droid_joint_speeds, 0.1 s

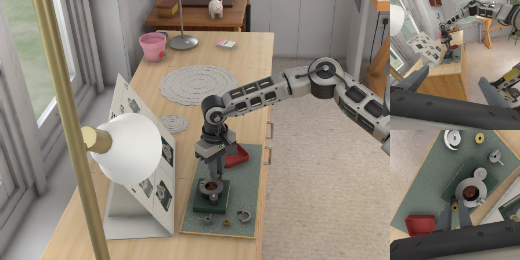R joints -61 133 43 69 -62 76 -123, 523 -394 75, -1 0 -100, 72 69 -1, 15. L joints 42 48 -6 99 -56 88 -71, 425 202 253, 5 -96 -27, -90 7 -44, 110. Torso joints 218. Base. Camera 487 714 1015, 7 -81 -58, -100 -4 -5

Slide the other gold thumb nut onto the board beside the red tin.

[0.03, 0.00, 0.00, 0.03, -0.02, 0.01, -0.01, 1.00, 0.00, 0.00, 0.00, -0.01, 0.00, 0.00, 0.00, 0.00, 0.000, 0.000, 0.000, 0.00]
